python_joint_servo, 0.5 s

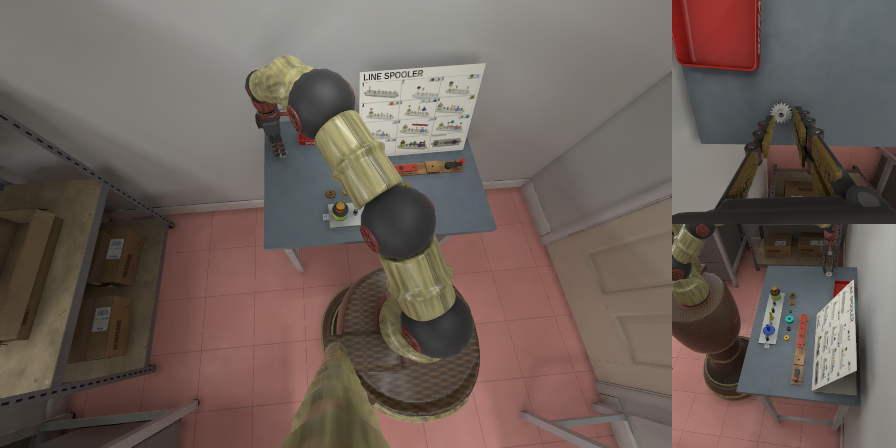R joints -30 49 18 60 0 52 -66, 678 380 50, 0 0 -100, -99 -11 0, 30. Torso joints 231. Camera 35 195 895, 36 -2 -93, -4 -100 0
arm.servo_j([-0.528, 0.860, 0.318, 1.055, 0.004, 0.899, -1.156])
arm.gripper.move(0.030)
torso.move(0.231)

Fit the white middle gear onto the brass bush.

arm.servo_j([-0.519, 0.893, 0.321, 1.035, 0.004, 0.883, -1.165])
